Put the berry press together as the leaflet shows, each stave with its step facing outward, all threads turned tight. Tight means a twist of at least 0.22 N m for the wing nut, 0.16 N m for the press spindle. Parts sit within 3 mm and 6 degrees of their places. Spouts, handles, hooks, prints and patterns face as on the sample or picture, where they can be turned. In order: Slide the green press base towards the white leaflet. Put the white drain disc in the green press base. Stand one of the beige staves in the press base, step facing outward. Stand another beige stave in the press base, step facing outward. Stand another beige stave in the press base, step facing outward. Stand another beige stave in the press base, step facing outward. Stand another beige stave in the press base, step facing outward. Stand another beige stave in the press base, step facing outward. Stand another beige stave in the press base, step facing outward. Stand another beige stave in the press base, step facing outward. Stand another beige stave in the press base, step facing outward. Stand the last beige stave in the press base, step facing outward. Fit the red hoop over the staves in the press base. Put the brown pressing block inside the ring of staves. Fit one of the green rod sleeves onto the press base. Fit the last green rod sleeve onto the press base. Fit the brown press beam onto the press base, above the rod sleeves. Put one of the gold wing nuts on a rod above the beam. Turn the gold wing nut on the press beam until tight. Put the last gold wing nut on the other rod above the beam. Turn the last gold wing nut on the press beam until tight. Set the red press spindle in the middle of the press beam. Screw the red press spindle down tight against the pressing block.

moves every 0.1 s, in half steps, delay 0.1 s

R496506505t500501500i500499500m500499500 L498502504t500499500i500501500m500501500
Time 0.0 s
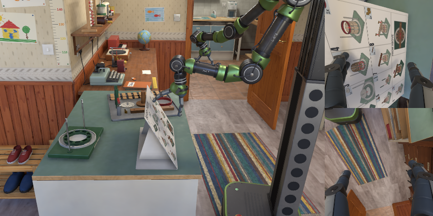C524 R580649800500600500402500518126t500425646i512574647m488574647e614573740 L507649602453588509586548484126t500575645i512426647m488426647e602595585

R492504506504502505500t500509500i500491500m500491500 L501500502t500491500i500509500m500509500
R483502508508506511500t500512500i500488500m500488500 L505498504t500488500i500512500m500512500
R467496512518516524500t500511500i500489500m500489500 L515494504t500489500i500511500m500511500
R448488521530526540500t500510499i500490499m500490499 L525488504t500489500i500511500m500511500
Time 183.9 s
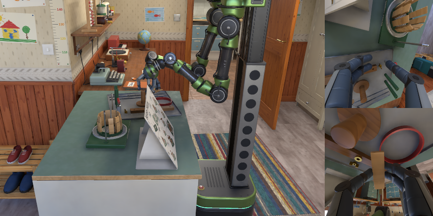C524 R489669719535587465557510582020t500481644i512518647m488517646e567643759 L475646661459590487410458493029t500524645i512477647m488478646e585646652

R482480413474464489500 L607516602481542534500
R482482413474464489500 L604520602480542533500
R482484413476464491500t500525489i500478490 L600524600480542533500
R482486416476466491500 L582530589483536528500
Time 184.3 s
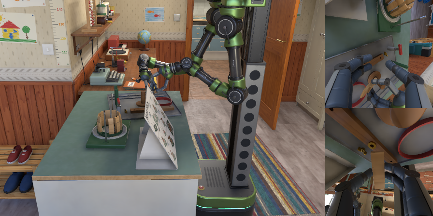C524 R486666704548579463539518590020t500481644i512518647m488517646e555638755 L491648677439579489421442519029t500524645i512477647m488478646e609644640

R484490422477468492500 L558534574487530522500
R489494438482474493500 L530530550492520516500
R493498458486482495500 L510524530
R498498477 L501516514
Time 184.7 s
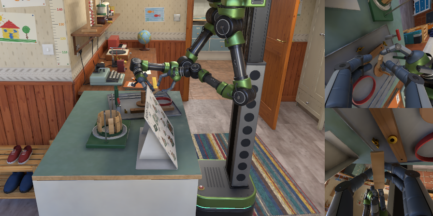C524 R483664691559572463524528593019t500480644i512518646m488517646e543631750 L500652688428570494433435536029t500524645i512477647m488478646e614640627

hold
hold
R503500500498500501500
hold
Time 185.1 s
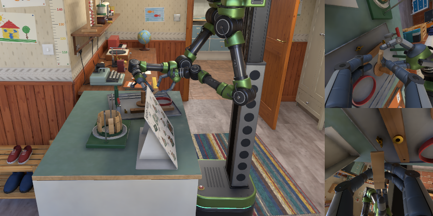C524 R483664689560571463522530593019t500480644i512518646m488517646e540629748 L499654689428569495434434537029t500524645i512477647m488478646e614640627

hold
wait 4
R505498504 L506504505
L506506505
hold
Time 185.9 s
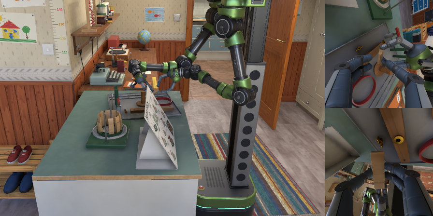C524 R483664689560571463522530593019t500480644i512518646m488517646e540629748 L499654689428569495434434536029t500524645i512477647m488478646e614640627

hold
hold
L501506504t500496500i500504500m500504500
L495510504499502498500t500495500i500505500
L486516501499506498500i500505500m500505500
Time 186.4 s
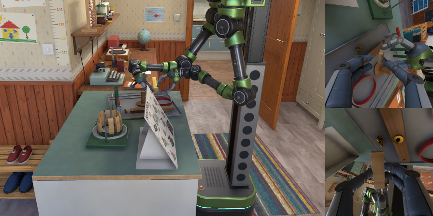C524 R483664689560571463522530593019t500480644i512518646m488517646e540629748 L499654689428569495434434536026t500522645i512479647m488479646e614640627

L479522498498508497500t500495500i500505500m500505500
L480522500t500495500i500505500m500505500
L484518502499504498500t500495500i500505500m500505500
Lt500495500i500505500m500505500
